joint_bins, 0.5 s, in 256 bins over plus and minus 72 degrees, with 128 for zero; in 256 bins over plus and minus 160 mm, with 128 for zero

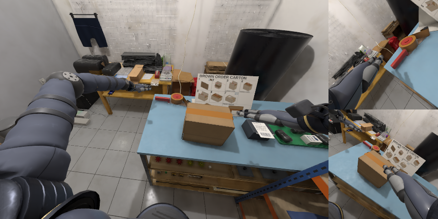R joints 82 68 -60 132 85 -81 52, 421 -200 1081, -12 14 -98, 96 26 -9, 29, tips 55 103 75, 26 143 97, 4 153 102, -18 144 98, -39 121 87. L joints 99 39 -141 54 -24 16 142, 741 385 897, 18 -3 -98, -96 23 -18, 30, tips 56 -104 74, 26 -144 97, 4 -153 102, -18 -145 97, -40 -121 88. Torso joints 684. Base. Head 17 43. Camera 129 25 1400, 70 22 -68, 30 -96 0

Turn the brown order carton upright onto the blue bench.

111 144 129 123 137 159 122 79 128 129 127 128 128 128 128 128 128 128 128 128 128 128 128 137 142 130 160 137 120 137 79 128 128 128 128 128 128 128 128 128 128 128 128 128 128 128 128 128 128 128 128 128
